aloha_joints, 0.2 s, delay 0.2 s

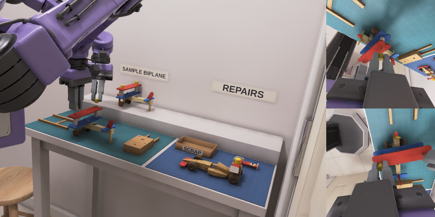R joints 127 -1 62 99 -33 -73 -7, 382 79 121, 0 0 -100, 95 31 0, 13. L joints 131 21 30 90 10 -78 88, 486 117 125, -32 -35 -88, 74 -67 0, 13. Torso joints 694. Base. Camera -89 -726 409, 71 64 -29, 69 -72 10
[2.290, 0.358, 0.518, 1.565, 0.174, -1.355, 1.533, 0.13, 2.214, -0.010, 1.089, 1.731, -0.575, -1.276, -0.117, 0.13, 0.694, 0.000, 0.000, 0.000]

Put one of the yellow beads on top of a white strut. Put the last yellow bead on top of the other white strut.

[2.280, 0.352, 0.512, 1.567, 0.161, -1.334, 1.525, 0.00, 2.204, -0.016, 1.076, 1.737, -0.594, -1.254, -0.118, 0.00, 0.694, 0.000, 0.000, 0.000]
